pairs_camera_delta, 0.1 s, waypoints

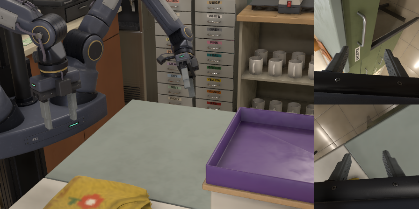R -237 36 1119, 4 92 40, 74 -30 60, 59. L 114 -52 1589, 11 89 -44, 28 39 87, 67. Base. Camera 760, -4 -92 -40

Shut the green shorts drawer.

R: position x=-1 y=+1 z=+0 rotation rx=+0.0 ry=+0.0 rz=+0.0 | L: position x=+9 y=-40 z=+15 rotation rx=+9.4 ry=+3.0 rz=+2.5 grip=+9 | base forward=+0 left=+0 turn_left=+0.0
